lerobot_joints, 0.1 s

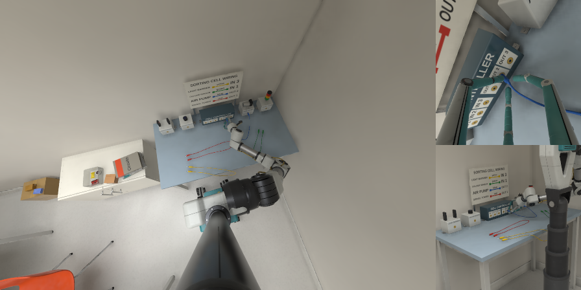R joints 12 41 -44 98 -8 -44 -116, 650 -282 43, 78 -2 -62, -62 1 -78, 25, tips 0 -18 200, 16 9 200, -17 10 200. Torso joints 480. Base. Camera 30 -24 1179, 35 -9 -93, -27 -96 0
{"j1.pos": 11.7, "j2.pos": 41.4, "j3.pos": -44.2, "j4.pos": 97.8, "j5.pos": -8.0, "j6.pos": -44.3, "j7.pos": -116.4, "grip.pos": 14, "thumb_x.pos": 0.0, "thumb_y.pos": -18.2, "thumb_z.pos": 199.7, "index_x.pos": 16.2, "index_y.pos": 9.5, "index_z.pos": 199.9, "middle_x.pos": -16.5, "middle_y.pos": 9.5, "middle_z.pos": 200.0, "t1.pos": 480.0, "forward.pos": 0.0, "left.pos": 0.0, "turn_left.pos": 0.0}

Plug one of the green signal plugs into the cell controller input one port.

{"j1.pos": 10.8, "j2.pos": 43.2, "j3.pos": -43.8, "j4.pos": 100.9, "j5.pos": -7.5, "j6.pos": -45.7, "j7.pos": -116.1, "grip.pos": 14, "thumb_x.pos": 0.0, "thumb_y.pos": -18.3, "thumb_z.pos": 199.7, "index_x.pos": 15.9, "index_y.pos": 9.2, "index_z.pos": 199.8, "middle_x.pos": -16.2, "middle_y.pos": 9.2, "middle_z.pos": 199.9, "t1.pos": 480.0, "forward.pos": 0.0, "left.pos": 0.1, "turn_left.pos": 0.0}
